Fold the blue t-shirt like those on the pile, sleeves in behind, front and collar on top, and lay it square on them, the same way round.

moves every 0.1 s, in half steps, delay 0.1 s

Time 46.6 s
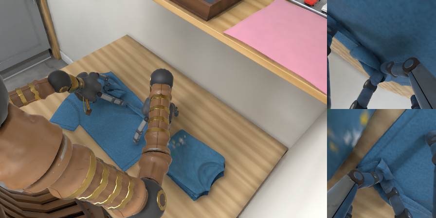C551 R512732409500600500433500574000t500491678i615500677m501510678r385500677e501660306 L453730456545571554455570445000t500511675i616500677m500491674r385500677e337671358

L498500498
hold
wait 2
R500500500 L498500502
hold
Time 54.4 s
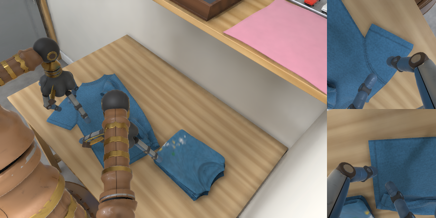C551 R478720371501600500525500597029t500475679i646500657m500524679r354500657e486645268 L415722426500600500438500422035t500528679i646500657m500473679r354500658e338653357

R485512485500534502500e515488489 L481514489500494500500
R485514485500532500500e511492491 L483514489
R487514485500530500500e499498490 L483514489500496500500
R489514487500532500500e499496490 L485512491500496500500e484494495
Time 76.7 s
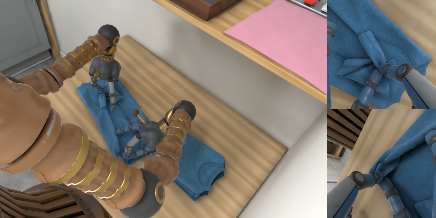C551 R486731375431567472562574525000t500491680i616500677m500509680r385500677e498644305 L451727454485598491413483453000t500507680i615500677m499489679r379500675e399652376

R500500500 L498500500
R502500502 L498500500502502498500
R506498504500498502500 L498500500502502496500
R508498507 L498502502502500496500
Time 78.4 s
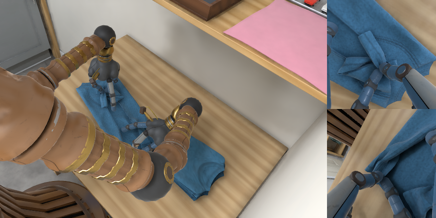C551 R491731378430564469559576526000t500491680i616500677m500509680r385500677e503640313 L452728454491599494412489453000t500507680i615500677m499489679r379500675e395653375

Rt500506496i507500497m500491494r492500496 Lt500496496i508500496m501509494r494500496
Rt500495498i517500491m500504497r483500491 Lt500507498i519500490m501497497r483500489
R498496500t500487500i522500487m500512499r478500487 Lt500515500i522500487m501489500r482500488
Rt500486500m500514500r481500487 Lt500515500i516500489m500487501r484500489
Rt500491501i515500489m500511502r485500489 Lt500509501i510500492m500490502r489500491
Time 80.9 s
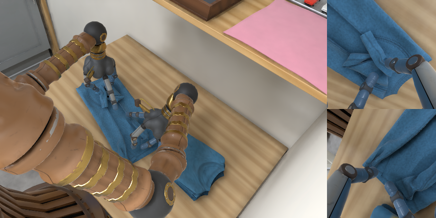C551 R496723383449583476575556535026t500477679i646500658m500523679r354500658e503641303 L450721453500600499414499449026t500523679i646500657m500477679r354500658e389654369

R507476515512496475500 L485486489500496500500
R503480512509496481500 L487488489
R501484510509496485500 L488492493
R500490504505498490500
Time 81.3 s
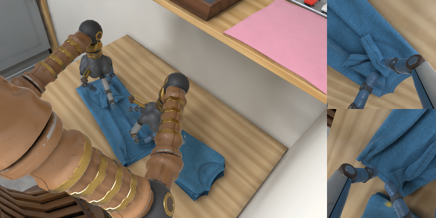C551 R499719386465592483582539541026t500477679i646500658m500522679r354500658e503641297 L448718451500600500415500447026t500523679i646500657m500477679r354500658e388653365

hold
hold
hold
L498498500500498500500
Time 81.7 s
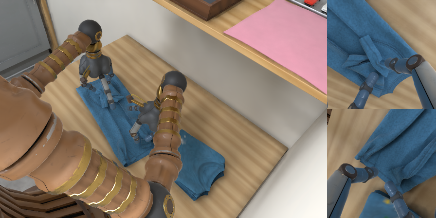C551 R499718386468593484583536542026t500477679i646500658m500522679r354500658e503641296 L448718451500600500415500447026t500523679i646500657m500477679r354500658e388653365

hold
L500498502502500498500e493502510
L502498506502498498500e489506515
L503496510502498496500e489506517
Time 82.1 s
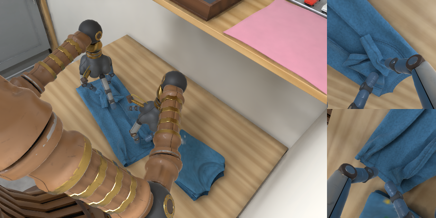C551 R499718386468593484583536542026t500477679i646500658m500522679r354500658e503641296 L448718451500600501416501446026t500523679i646500657m500477679r354500658e388653365

L505496510502498496500e487508519
L507494511504496496500e484508523
L507494513504496496500e480510525
L509492515504496494500e480510529
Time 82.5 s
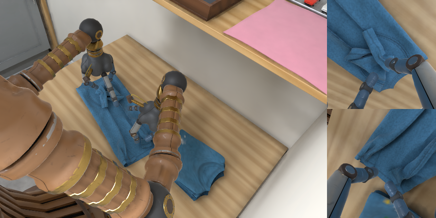C551 R499718386468593483583536542026t500477679i646500658m500522679r354500658e503641296 L450717454502600503417504444026t500523679i646500657m500477679r354500658e385655369

L511492515504494494500e478510533
L513492515504494494500e475510536
L515492515505496492500e471510540
L517490515505496492500e471508542
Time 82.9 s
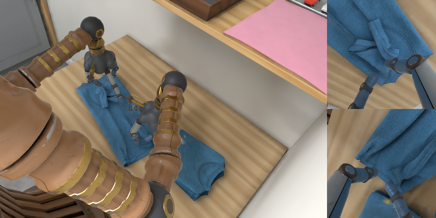C551 R499718386468593484583536542026t500477679i646500658m500522679r354500658e503641296 L454715457506600507420509441026t500523679i646500657m500477679r354500658e380657375

L517488513505494492500e471508546
L517488511503494490500e468508550
L519488511503494490500e468506554
L519488509503494490500e468504558
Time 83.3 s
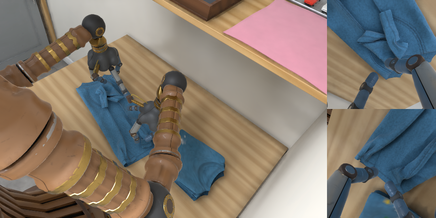C551 R499718386468593483583536542026t500477679i646500658m500522679r354500658e503641296 L459713460511599510423515438026t500523679i646500657m500477679r354500658e373659384

L520488507501494490500
L520486503501494492500
L518488501499494492500e467496570
L518488499499494492500e467494574
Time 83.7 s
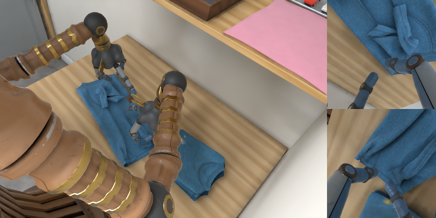C551 R499718386468593483583536542026t500477679i646500658m500522679r354500658e503641296 L464710462516598512427520434026t500523679i646500657m500477679r354500658e367659396

L514488499499494492500e469492572
L516488495497494492500e473488572
L515490493494494494500e475484574
L513492491494494496500e479482575
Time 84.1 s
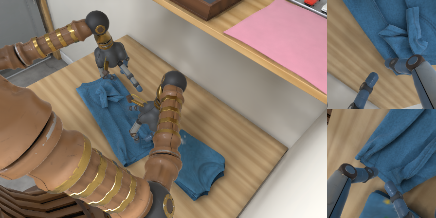C551 R499718386468593483583536542026t500477679i646500658m500522679r354500658e503641296 L469708461520597512432522430026t500523679i646500657m500477679r354500658e360658411

L509492491494492496500e481480573
L507492488494492496500e483476573
L505492488492494497500e487472573
L501494488492494499500e491470572
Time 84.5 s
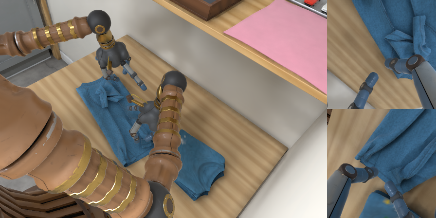C551 R499718386468593483583536542026t500477679i646500658m500522679r354500658e503641296 L471707459521597510437521425026t500523679i646500657m500477679r354500658e356653427

L499494488492492499500e493468570
L497494490492490501500e495466570
L495496490492490503500e499464568
L493496489494492504500e502462564
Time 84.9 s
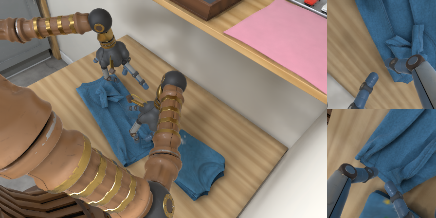C551 R499718386468593483583536542026t500477679i646500658m500522679r354500658e503641296 L471706456519598506443516420026t500523679i646500657m500477679r354500658e354647442

L491496491494492504500e502462560
L487496491494490506500e504460558
L486496493494490506500e508460555
L486496495494490506500e509460551
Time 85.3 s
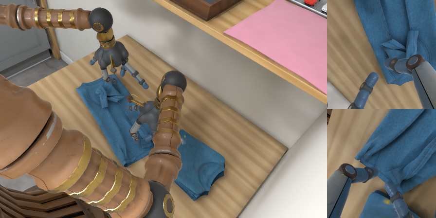C551 R499718386468593483583536542026t500477679i646500658m500522679r354500658e503641296 L469705454515599503448511415026t500523679i646500657m500477679r354500658e353638455

L484496495493490508500e511460549
L484496497495490508500e511462545
L484496499496490506500e511462541
L484496499496490506500e511464537
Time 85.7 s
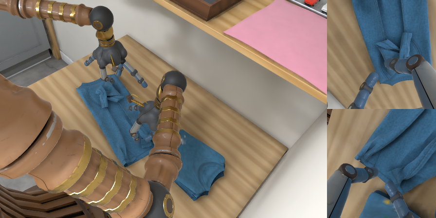C551 R499718386468593483583536542026t500477679i646500658m500522679r354500658e503641296 L465705454510599501455506411026t500523679i646500657m500477679r354500658e355630466

L484494501497490508500e514466533
L486494499497490508500e516468531
L488494501500492506500e514470527
L488496501500492504500e510472523
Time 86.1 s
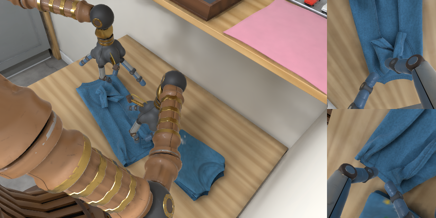C551 R499718386468593483583536542026t500477679i646500658m500522679r354500658e503641296 L462704454505600500462502407026t500523679i646500657m500477679r354500658e357622473

L488496501498492504500e511474521
L488496501498494504500e511478517
L490496501500496504500e511484513
L492496501500496504500e511486511
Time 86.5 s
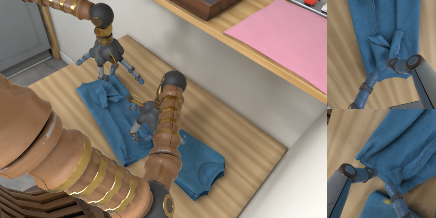C551 R499718386468593483583536542026t500477679i646500658m500522679r354500658e503641296 L460704455502600500467500405026t500523679i646500657m500477679r354500658e358616478

Le509490509
L496498500500498502500
hold
hold
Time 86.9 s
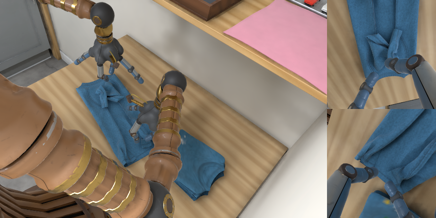C551 R499718386468593483583536542026t500477679i646500658m500522679r354500658e503641296 L459703455500600500469500405026t500523679i646500657m500477679r354500658e359614480

hold
hold
hold
L500498496
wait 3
R490498493502486496500t500495500m500505500 L511498493500496500500t500505500m500495500
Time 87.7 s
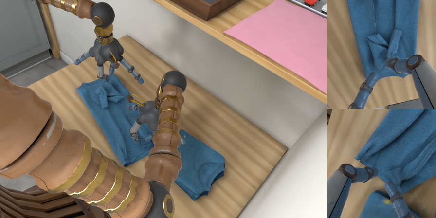C551 R499718386468593483583536542026t500477679i646500658m500522679r354500658e503641296 L459703455500600500469500405026t500523679i646500657m500477679r354500658e359614479

R483498489505472492500t500489500m500511500 L525500486502490502500t500508500m500492500
R479498487505470490500 L531500482502488502500
R481500487505470490500e518486497 L531500480500488502500e541506491
R481500487505470492500 L529502480500488502500
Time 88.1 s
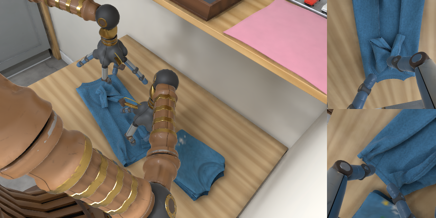C551 R496718385476595481577531556043t500468679i646500658m500531678r354500658e504640294 L464703453499600500475500403039t500529679i646500657m500471679r354500658e365616478

R481498489505470492500 L529502480502490502500
R481498489506470494500 L529504480502490502500
R481498489506472494500 L530504478502488500500
R483498489504472494500 L528504476500488500500
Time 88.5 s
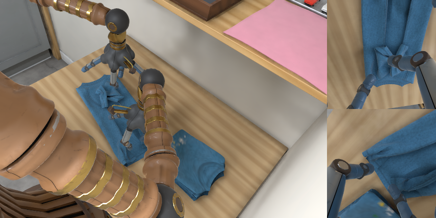C551 R492718382486597481563524574047t500467679i646500658m500533679r354500658e508637292 L471704448496600500484500401042t500530679i646500657m500469679r354500658e374618475

R485500491504472494500 L528504476500490500500e539506487
R485500491506472494500 L528506476502490502500
R484498493506472494500 L530506474502490502500
R484500493506472496500 L528506472500490500500
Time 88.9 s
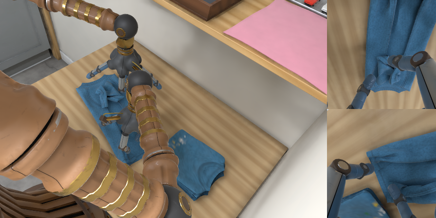C551 R489718380495598483546518587047t500467679i646500658m500533679r354500658e511634291 L477706443495600500493500400042t500530679i646500657m500469679r354500658e382620472

R484500493506472496500 L526506472500490500500
R484500493506472496500 L526506474500488500500
R482502493506470496500 L526508470500488502500e539504481
R484504495506468494500 L528510468500490502500e543502481
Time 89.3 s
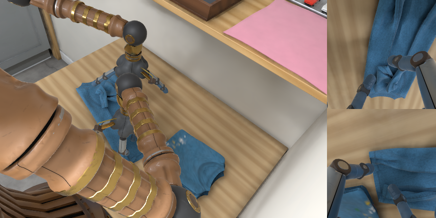C551 R486719379501599487526512596047t500467679i646500658m500533679r354500658e515631290 L484708437493600500501500400042t500530679i646500657m500469679r354500658e389623467

R484504495506470494500 L531510464502490500500e542504477
R484504495508470497500 L531514460500488500500e542508471
R484506493508470499500 L531516460500486500500e542508469
R486506495506472498500 L531518458500486500500e544506467
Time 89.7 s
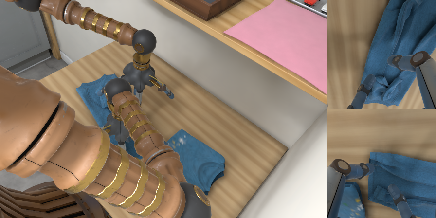C551 R483720379507600494502506600047t500467679i646500658m500533679r354500658e519627290 L491711429491600499510500401042t500530679i646500657m500469679r354500658e399624461

R486506497506476498500 L531520458500488500500
R488508497506478498500 L529522460500490500500
R488508495504482498500 L525522464500490500500
R490506497502486498500 L520520469500492500500
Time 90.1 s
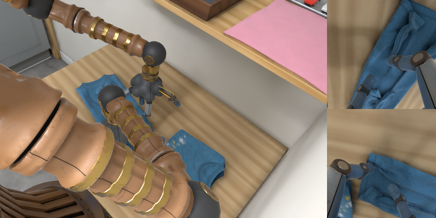C551 R481722378510600500482501598047t500467679i646500658m500533679r354500658e522624290 L498715420490599498520500402042t500530679i646500657m500469679r354500658e408625454

R490506499502488500500 L516520475500494498500
R492508499502492500500 L511522481
R494508498500494500500 L509522483
R494510500 L507520486500498500500e519498485
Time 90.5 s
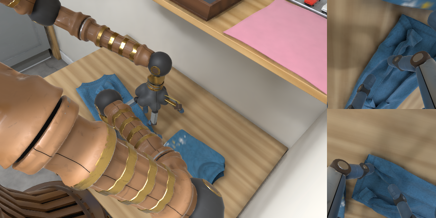C551 R480724378510599503473500596047t500467679i646500658m500533679r354500658e523623291 L502721414489599498525500403042t500530679i646500657m500469679r354500658e413626448

R496512500500496500500 L505520486e517498487
R496512498500496500500 L505522488e513500487
R496512498 L503522490500500498500e509502485
R494512500500498500500 L500518494
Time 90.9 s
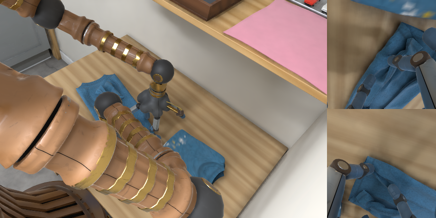C551 R479727377510599503470500595047t500467679i646500658m500533679r354500658e523623291 L504726411489599497526500403042t500530679i646500657m500469679r354500658e417627444

R496510500 L498516496
R498510500 L498514498
R498510500 L498514500
R496510500 L498512500
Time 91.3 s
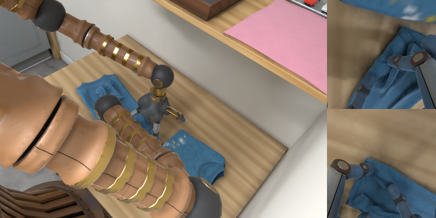C551 R479729377510599503469500595047t500467679i646500658m500533679r354500658e523624292 L505730410489599498526500403042t500530679i646500657m500469679r354500658e417628442

R496510500 L498510500
R496510500 L496508500
R498510500 L496506500
R498506500 L496504500
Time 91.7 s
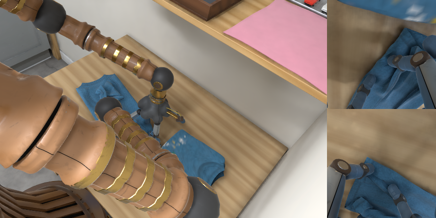C551 R479732377510599503469500595047t500467679i646500658m500533679r354500658e522625292 L505733410490599497526500403042t500530679i646500657m500469679r354500658e418628441

hold
hold
hold
Lt500501500
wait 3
R498504500 L496502500
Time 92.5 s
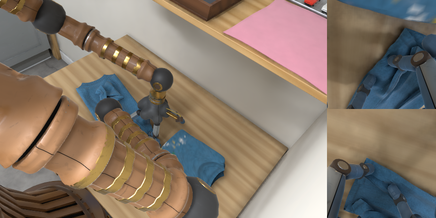C551 R479733377510599503469500595047t500467679i646500658m500533679r354500658e522625292 L505734410490599497526500403042t500531679i646500657m500469679r354500658e418628440

R498508500 L496504500
L496504500
Rt500503500m500498501 Lt500498500m500503500
R496502502t500505500m500496501 L496502502t500496500m500505500
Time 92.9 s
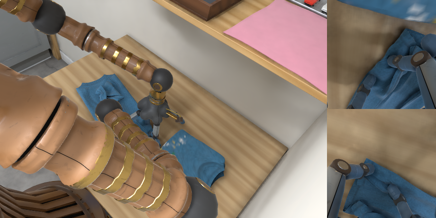C551 R479734377510599503469500595046t500467679i646500658m500533678r354500658e521625292 L505734410490599497526500403041t500530678i646500657m500469679r354500658e418628440

R496502504t500505500 L496502504
R498502504t500505500m501495500 L496502506t500496500m500505500
R498502504t500505500m501495500 L496502506t500496501m500505500
R498502504t500505500m501495500 L496502506m500505500
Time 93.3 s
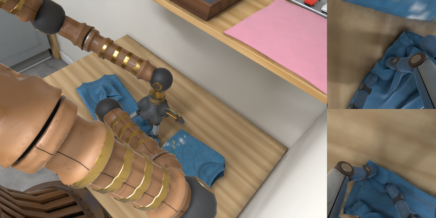C551 R478734378509599503469500595035t500473679i646500658m499528679r354500658e521626293 L505734411490599497526500403031t500525678i646500657m500475679r354500658e417629440

R498502504t500505500m501495500 L496504506t500496500m500505500
R498502504t500505500m501495500 L496504506t500495500m500505500
R498502504t500505500m501495500 L494504506t500495500m500505500
R498504504t500505500m501495500 L494504506t500496500m500505500
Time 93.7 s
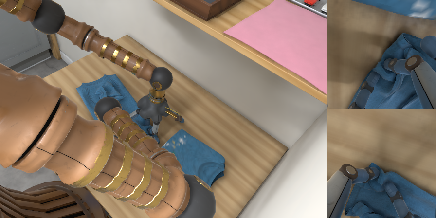C551 R478734379510599503469500595023t500480679i646500658m499522679r354500658e521626294 L505734412490599497526500403019t500520679i646500657m500480679r354500658e417629441

R498504504t500505500m501495500 L496504506t500496500m500505500
R498502504t500505500m501496500 L496504506t500496500m500505500
R498504504t500505500m501495500 L496504506t500496501m500506500
Rt500505500m500495500 L494504506t500498500m500506499
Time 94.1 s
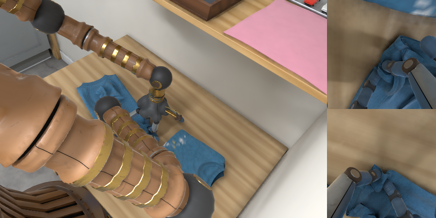C551 R478734380510599503469500595011t500486679i646500658m500517679r354500658e520626295 L504734413490599497526500403009t500515679i646500657m500486679r354500658e417629441

R498504502t500505500 L494506506t500501500m500506499
Rt500506499m500501500 L496506504m500507499
Rt500507499 Lm500507501
Rt500504497i499500500m500496498r501500500 Lt500499500m500506501
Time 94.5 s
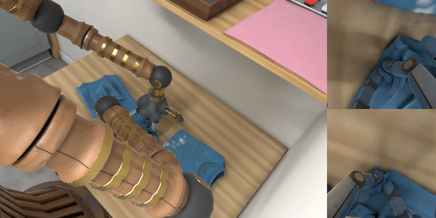C551 R478734381510599503469500595004t500490680i646500658m500514679r354500658e520627295 L504734413490599497526500403005t500516679i646500657m500491680r354500658e416629441

Rt500506496i496500503m500490496r504500503 Lt500494498i498500502m501507495r502500501
Rt500509494i492500506m500484493r508500506 Lt500489495i495500505m501511491r507500505
Ri492500506m500486493r508500506 Lt500487494i492500506m501514489r508500506
Ri492500506r508500506 L496506502500498500500i492500506r508500506
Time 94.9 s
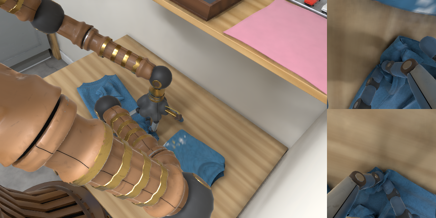C551 R478734381510599503469500595001t500491679i640500662m500512678r360500662e520627295 L504734413490599497526500403001t500513679i643500660m499493680r359500661e416629441

Ri492500506r508500506 Li492500506r508500506
Ri492500505r508500505 Li492500505r508500505
Ri492500505r508500505 Li492500505r508500505
R498502498i492500505r508500505 L496504502i492500505r508500505
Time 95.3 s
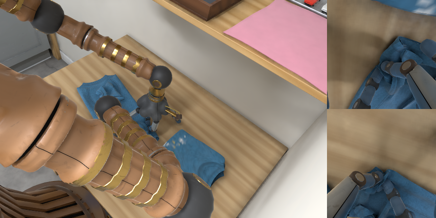C551 R478734381510599503469500595001t500491679i630500669m500512678r370500669e520627295 L504734413490599497526500404001t500513679i632500668m499492680r369500668e416629441

R496498500i492500504r508500504 L496500502i492500505r507500504
R496496500i492500504r508500504 L496496502i492500505r507500504
R496490502i492500504r507500504 L496492504i491500505r507500504e503492508
R496486504r505500503 L496486504i491500504r506500503
